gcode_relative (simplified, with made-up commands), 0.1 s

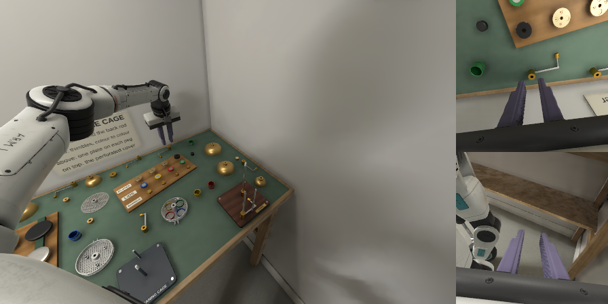R 243 -161 702, 13 88 -46, 99 -14 0, 30. L 629 523 916, 13 23 -96, -87 50 0, 24. Base. Camera 149 30 1361, 72 28 -64, 36 -93 0

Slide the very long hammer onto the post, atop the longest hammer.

T2 G91 G1 X-0.3 Y0.6 Z-9.0 A0.0 B0.0 C-0.2 S23.9
